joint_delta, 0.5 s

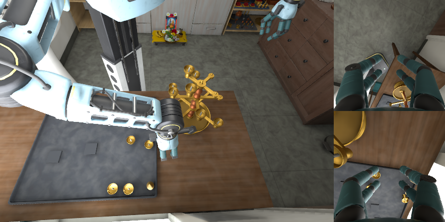R joints 67 61 -96 101 72 -66 84, 433 -291 145, 1 0 -100, 77 -64 0, 43, tips 19 -30 131, 19 30 131, -19 29 131, -19 -30 131. L joints 99 64 -109 89 -86 79 -5, 502 379 299, 0 0 -100, 88 -47 0, 32, tips 19 24 131, 19 -24 131, -19 -24 131, -19 24 131. Torso joints 851. Base. Camera 527 -448 686, -29 44 -85, 79 61 5

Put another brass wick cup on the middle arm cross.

R397541437554372617681501t500500501i500500500m500501500r500499500 L499499500498500499500501i500499500m500500500r500501500 B500500500
